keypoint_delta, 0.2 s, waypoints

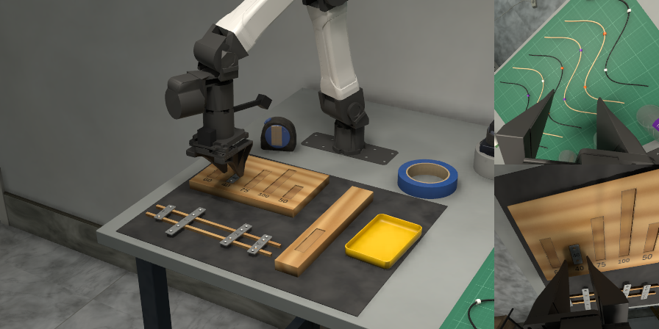R -56 751 1393, -2 100 -5, 85 -1 -53, 34. L 537 677 968, -25 94 -25, -15 22 96, 75. Camera 790, -2 47 88, 100 4 0

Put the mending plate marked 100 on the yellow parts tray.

R487485482500499503500500503 L500500500
